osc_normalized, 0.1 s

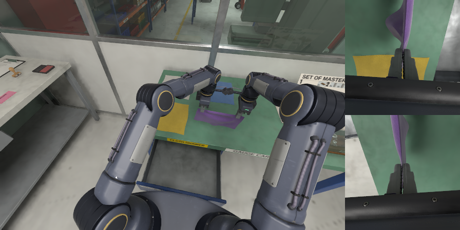R 592 -245 995, 0 1 -100, 100 -8 -1, 2. L 604 -58 993, 0 0 -100, -100 7 0, 2. Base. Head 10 50. Camera 51 11 1586, 63 11 -77, 17 -98 0

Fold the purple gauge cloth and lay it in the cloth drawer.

[-0.065, 0.048, -0.003, 0.000, 0.000, 0.000, 1.00, -0.066, 0.054, 0.005, 0.000, 0.000, 0.000, 1.00, 0.000, 0.000, 0.000, 0.000, 0.000]
